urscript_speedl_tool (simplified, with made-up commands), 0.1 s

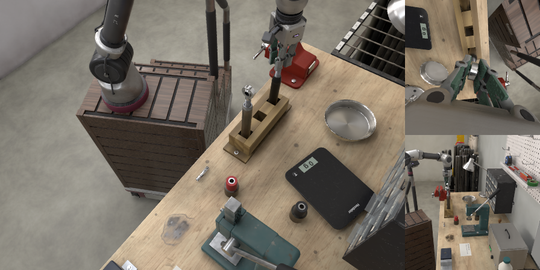R 174 695 681, 0 100 0, -44 0 90, 17. Camera 950, -6 84 53, 100 7 0

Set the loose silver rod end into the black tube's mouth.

speedl(in_tool([0.000, 0.000, 0.000, 0.00, 0.00, 1.93]), a=5)
rq_move(229)
